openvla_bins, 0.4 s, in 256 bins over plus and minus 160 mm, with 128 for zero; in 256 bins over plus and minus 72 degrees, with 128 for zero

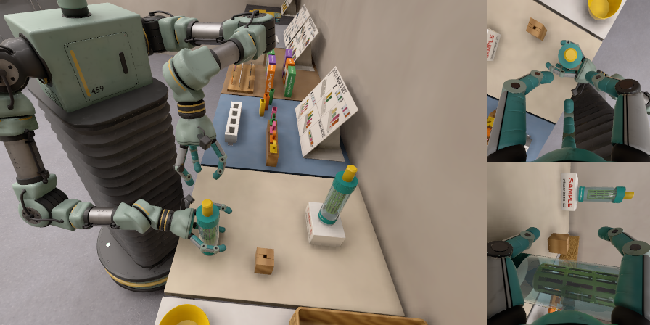R -61 197 732, 97 19 14, 19 -28 -94, 100, tips 0 -57 147, 50 29 147, -50 29 146. L -105 28 615, 5 89 45, -59 39 -70, 56, tips 0 38 146, 31 -17 146, -30 -18 146. Base. Camera 1511, 7 -73 -68

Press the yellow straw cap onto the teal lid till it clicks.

128 127 129 127 128 128 177 128 128 128 128 128 128 128 128 128 125 117 131 126 128 127 134 128 128 128 128 128 128 128 128 128 128 128 128
